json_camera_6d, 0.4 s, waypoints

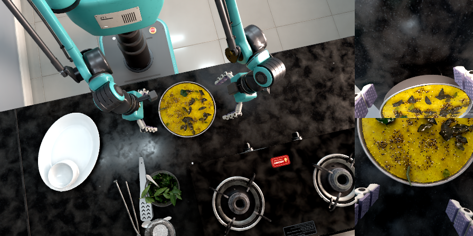R -89 -15 946, 38 16 91, 8 97 -21, 105. L 159 -64 947, -36 24 90, 19 97 -18, 116. Camera 1863, -1 -18 -98
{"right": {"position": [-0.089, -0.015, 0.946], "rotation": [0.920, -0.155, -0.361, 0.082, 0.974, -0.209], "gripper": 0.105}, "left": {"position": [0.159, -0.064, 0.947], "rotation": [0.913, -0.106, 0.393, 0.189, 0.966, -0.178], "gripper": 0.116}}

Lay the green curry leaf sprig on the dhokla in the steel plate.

{"right": {"position": [-0.118, 0.048, 0.900], "rotation": [0.901, -0.276, -0.336, 0.089, 0.874, -0.478], "gripper": 0.085}, "left": {"position": [0.177, -0.112, 0.879], "rotation": [0.914, -0.107, 0.392, 0.189, 0.966, -0.178], "gripper": 0.116}}
